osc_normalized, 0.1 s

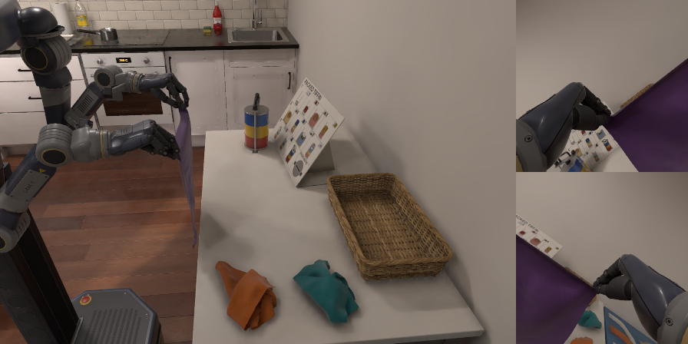R 464 -147 1184, 69 16 -70, 69 16 71, 0, tips 15 42 126, 24 48 125, 6 49 127, -10 43 56, -22 42 51. L 461 134 1183, 68 -16 -71, -69 16 -70, 0, tips 14 -40 125, 24 -48 125, 3 -48 126, -10 -43 56, -22 -41 51. Base. Camera 604 -872 1604, 7 83 -55, 100 -8 0

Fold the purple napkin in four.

[-0.018, -0.001, -0.027, 0.000, 0.000, 0.000, 1.00, 0.000, 0.000, 0.000, 0.000, 0.000, 0.000, 0.000, 0.000, 0.000, 0.000, 0.000, 0.000, 0.000, 0.000, 0.000, -0.019, 0.000, -0.027, 0.000, 0.000, 0.000, 1.00, 0.000, 0.000, 0.000, 0.000, 0.000, 0.000, 0.000, 0.000, 0.000, 0.000, 0.000, 0.000, 0.000, 0.000, 0.000, 0.000, 0.000, 0.000]
